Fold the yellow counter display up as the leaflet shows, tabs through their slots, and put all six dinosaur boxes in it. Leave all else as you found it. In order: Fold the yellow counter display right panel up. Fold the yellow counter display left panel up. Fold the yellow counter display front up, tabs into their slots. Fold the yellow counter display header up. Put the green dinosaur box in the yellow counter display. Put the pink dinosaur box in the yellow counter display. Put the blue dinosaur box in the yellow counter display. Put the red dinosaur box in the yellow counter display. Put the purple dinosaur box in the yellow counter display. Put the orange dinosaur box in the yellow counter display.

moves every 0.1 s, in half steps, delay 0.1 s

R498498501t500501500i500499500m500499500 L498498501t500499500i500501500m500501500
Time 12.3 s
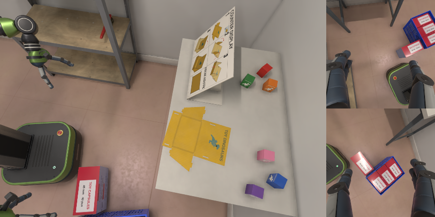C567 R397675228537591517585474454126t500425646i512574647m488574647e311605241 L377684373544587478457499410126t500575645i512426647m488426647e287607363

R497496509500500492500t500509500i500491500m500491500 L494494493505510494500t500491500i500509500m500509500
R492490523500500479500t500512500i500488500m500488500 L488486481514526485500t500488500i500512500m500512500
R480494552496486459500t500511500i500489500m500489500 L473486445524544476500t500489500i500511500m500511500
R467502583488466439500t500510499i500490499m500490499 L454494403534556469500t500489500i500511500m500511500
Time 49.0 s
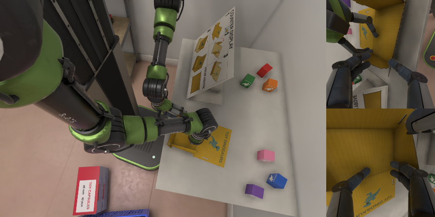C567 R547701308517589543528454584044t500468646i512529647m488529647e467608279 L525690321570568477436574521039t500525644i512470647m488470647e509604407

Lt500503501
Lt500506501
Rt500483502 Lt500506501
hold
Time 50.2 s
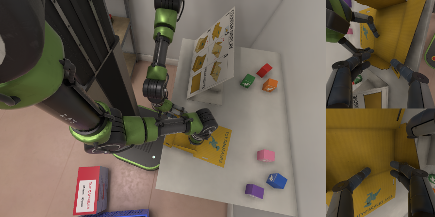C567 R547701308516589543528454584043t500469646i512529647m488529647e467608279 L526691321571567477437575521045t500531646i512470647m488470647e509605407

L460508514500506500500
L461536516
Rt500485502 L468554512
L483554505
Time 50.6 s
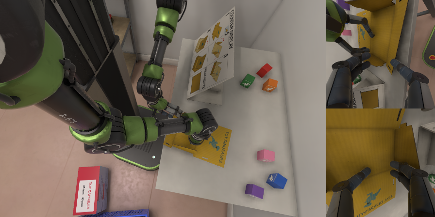C567 R547701308516589543528454584043t500469646i512529647m488529647e467608279 L519694323571566475438575522045t500531646i512470647m488470647e512605406

L501536498
L519518494
Rt500485502 L531504491
L532498488
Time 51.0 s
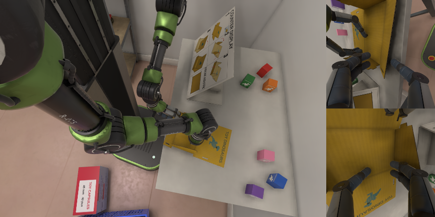C567 R547701308516589543528454584042t500470646i512529647m488529647e467608279 L520699323570567475437575522045t500531646i512470647m488470647e511605404

L528486489
L522476491
Rt500486502 L520470492
L522472491
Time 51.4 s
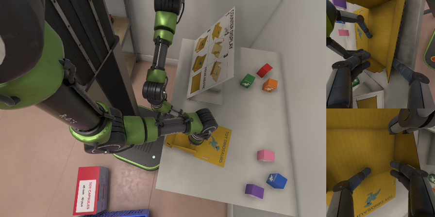C567 R547701308516589543528454584042t500469646i512529647m488529647e467608279 L525697321570567475437574522046t500533646i512470647m488470647e509605405

L522478491t500498499
L520484492
L517488493t500495499
L513492494
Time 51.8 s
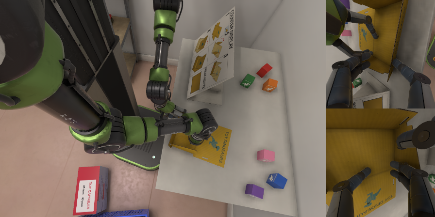C567 R547701308516589543528454584042t500470646i512529647m488529647e467608279 L529693320570567475437574523048t500535646i512470647m488470647e508605406

L515494493t500494499
L517498493t500494499
L513498494t500494499
Lt500494499
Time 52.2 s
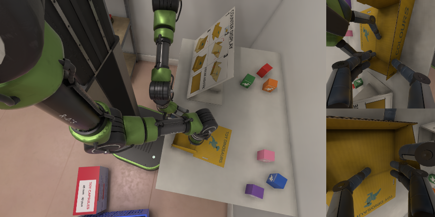C567 R547701308516589543528454584042t500470646i512529647m488529647e467608279 L531692319570567475437574523047t500534645i512470647m488470647e506605406

hold
Lt500492500
Rt500487502
hold
Rt500499500i500498499m500498499 Lt500491499
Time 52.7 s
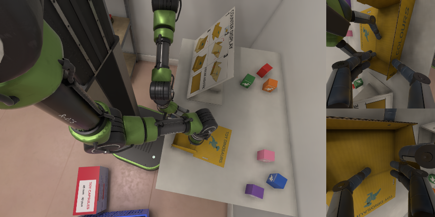C567 R547701308516589543528454584042t500470646i512529647m488529647e467608279 L531692319570567475437574523047t500534646i512470647m488470647e506605406

Rt500506499i500495499m500495499
R489512503t500510497i500492498m500492498 L498500501
R496500507t500498501i500500501m500500501 L487500504t500492499
R500484508t500493502i500502501m500502501 L476500509
